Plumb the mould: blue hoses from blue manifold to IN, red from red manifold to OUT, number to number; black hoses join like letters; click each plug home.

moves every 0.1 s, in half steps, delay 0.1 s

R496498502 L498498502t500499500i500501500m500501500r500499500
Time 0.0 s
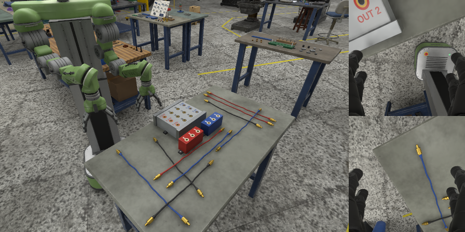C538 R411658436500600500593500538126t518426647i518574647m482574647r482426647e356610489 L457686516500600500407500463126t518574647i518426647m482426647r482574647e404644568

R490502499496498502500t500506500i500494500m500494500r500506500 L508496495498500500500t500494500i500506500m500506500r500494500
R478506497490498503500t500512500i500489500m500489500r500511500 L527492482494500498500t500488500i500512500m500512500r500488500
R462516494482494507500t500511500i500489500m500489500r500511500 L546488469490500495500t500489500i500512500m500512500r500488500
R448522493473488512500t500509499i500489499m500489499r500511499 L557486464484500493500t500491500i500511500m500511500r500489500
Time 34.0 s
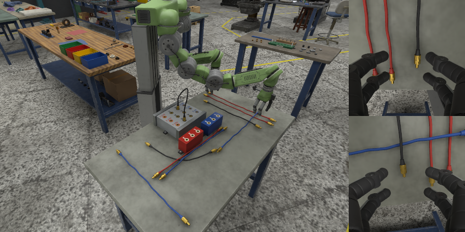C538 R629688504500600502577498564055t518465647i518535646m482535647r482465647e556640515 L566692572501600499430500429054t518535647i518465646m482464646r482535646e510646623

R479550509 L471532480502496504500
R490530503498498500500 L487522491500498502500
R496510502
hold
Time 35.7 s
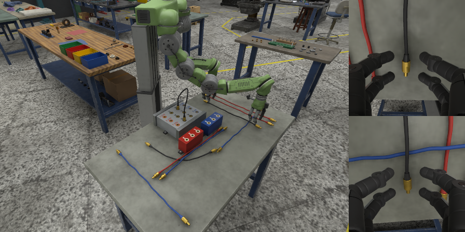C538 R626706504501600498573500568033t518476647i518525646m482525647r482475647e550649518 L562706568498600501430500428033t518524647i518475646m482475646r482525646e510652623

R498544498t500502500i500499500m500498500r500503500e498514498 L500544500t500498500i500501500m500502500r500498500e500514500
R498532500t500506498i500492498m500491498r500509498e500510500 L498536502t500493499i500509498m500510498r500490498e500514502
R496526502t500519492i500474488m500474488r500525488 L496528502t500479491i500528486m500528486r500472486
R498514502t500504499i500494499m500494499r500506499 L498514500t500502501i500498501m500497501r500503501
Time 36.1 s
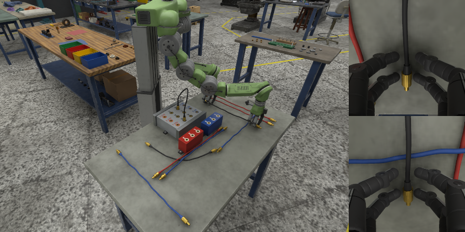C538 R626714503501600498573500569019t518482645i518517645m482517645r482483645e549651518 L562714568498600502430500429019t518518645i518483645m482483645r482517645e510655623

Rt500493503i500509504m500507503r500493503 Li500491504m500493503r500507503
Rt500488505i500514505m500510504r500491504 Lt500512504i500486505m500491504r500509503
Rt500492503i500511503m500510503r500492503 Lt500510503i500492503m500492503r500508503
Rt500494502m500504501r500494502 Lt500508502i500493502
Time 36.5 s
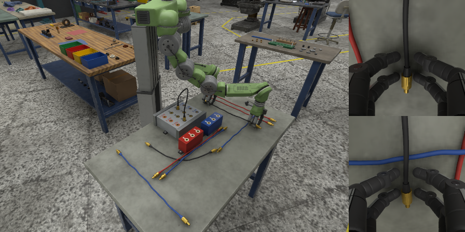C538 R627714504502600498573500568021t519482646i518518646m482520647r482480646e549651518 L562714567499600501430500429020t518518646i518482645m482481646r482519646e510656623

Rt500500501i500499501m500496500r500501501 Lt500501501i500499501m500499501r500500501
Rt500504501i500496501m500494500r500505500 Lt500497501i500503501m500504501r500496501
Ri500496500m500494499r500506499 Lt500496500r500495500
Rt500505500i500494500m500494500r500507500 Lt500495500i500505500m500505500r500494500
